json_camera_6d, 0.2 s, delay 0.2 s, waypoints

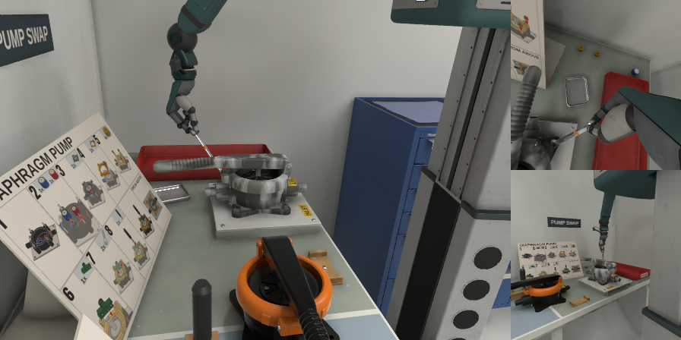R -165 -108 985, 53 84 10, -75 42 51, 0, tips 15 44 122, 17 52 124, 6 46 63. Base. Camera 478, 4 -92 -39
{"arm": {"position": [-0.165, -0.108, 0.985], "rotation": [-0.381, 0.347, -0.857, -0.755, 0.419, 0.505], "gripper": 0.000, "thumb": [0.015, 0.044, 0.122], "index": [0.017, 0.052, 0.124], "middle": [0.006, 0.046, 0.063]}, "base": [0.000, 0.000, 0.000]}

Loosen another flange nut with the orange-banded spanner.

{"arm": {"position": [-0.183, -0.110, 0.978], "rotation": [-0.305, 0.360, -0.882, -0.750, 0.479, 0.455], "gripper": 0.000, "thumb": [0.019, 0.069, 0.109], "index": [0.022, 0.025, 0.108], "middle": [0.006, 0.045, 0.063]}, "base": [0.000, 0.000, 0.001]}
